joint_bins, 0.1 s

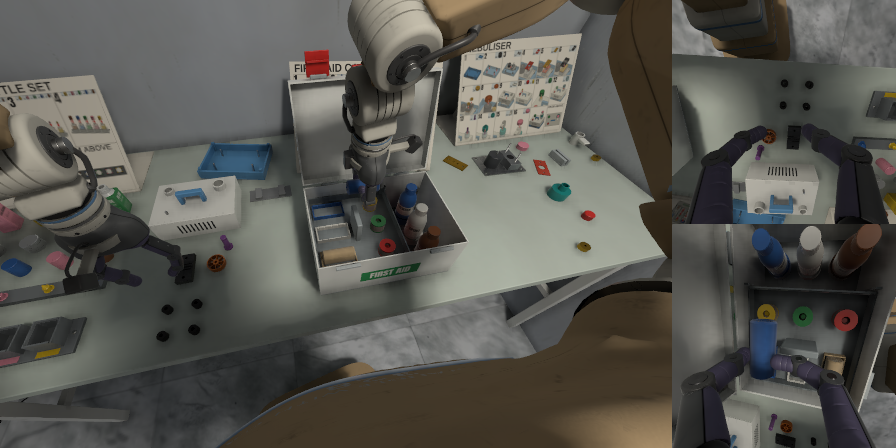R joints 122 21 -121 112 -67 9 6, 410 -218 179, 19 -10 -98, -96 17 -21, 22, tips 0 -46 146, 0 -7 133. L joints 117 18 -114 105 -69 20 80, 380 174 174, 0 0 -100, 8 100 0, 40, tips 0 29 146, 0 -28 147. Torso joints 553. Base. Camera 88 -26 564, 56 -23 -79, -38 -92 0

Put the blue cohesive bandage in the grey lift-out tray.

128 128 128 128 128 128 128 15 128 128 128 128 128 128 128 128 128 128 128 128 128 81 128 128 128 128 128 128 128 128 142 128
